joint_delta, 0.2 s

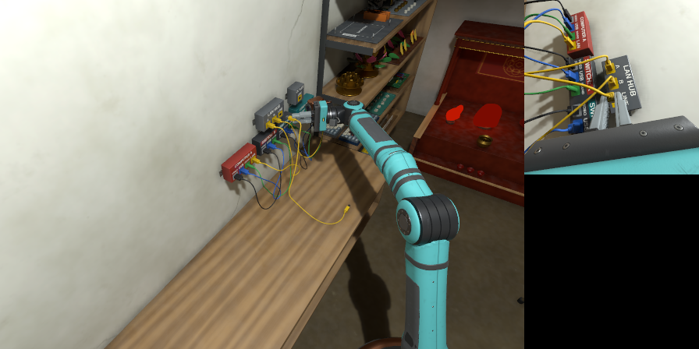R joints 40 23 74 89 84 -6, 854 -381 353, 72 69 -2, 3 0 100, 12. Camera 213 449 1037, 52 -51 -68, -73 -68 -6

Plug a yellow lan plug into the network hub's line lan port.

R494513484508502496488
